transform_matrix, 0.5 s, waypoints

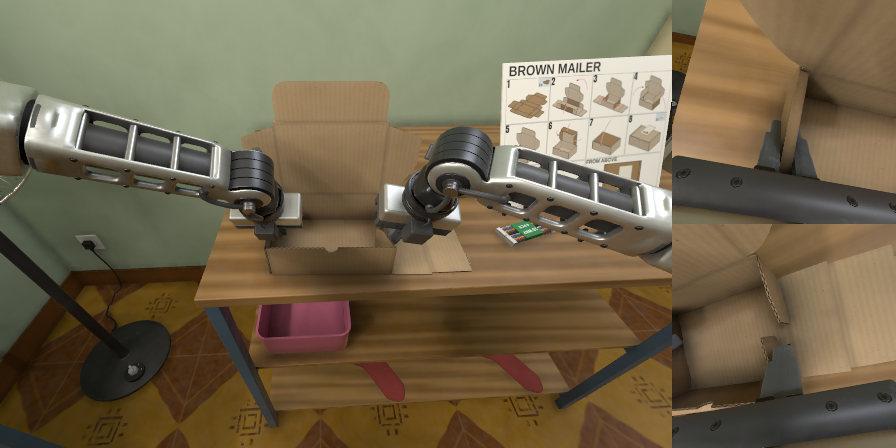R 483 -100 58, 38 17 -91, 0 -98 -19, 0. L 538 112 25, 50 1 -87, 1 -100 -1, 9. Base. Head 0 42. Camera 122 0 411, 74 0 -67, 0 -100 0
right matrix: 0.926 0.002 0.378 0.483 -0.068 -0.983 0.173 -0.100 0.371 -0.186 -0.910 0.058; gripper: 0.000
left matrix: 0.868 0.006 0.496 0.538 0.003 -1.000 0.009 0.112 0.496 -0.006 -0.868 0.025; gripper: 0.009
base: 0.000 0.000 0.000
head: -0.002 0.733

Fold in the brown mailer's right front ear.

right matrix: 0.966 0.002 0.259 0.464 -0.005 -1.000 0.027 -0.055 0.259 -0.028 -0.965 0.058
left matrix: 0.850 0.004 0.527 0.540 0.002 -1.000 0.004 0.111 0.527 -0.002 -0.850 0.019; gripper: 0.000
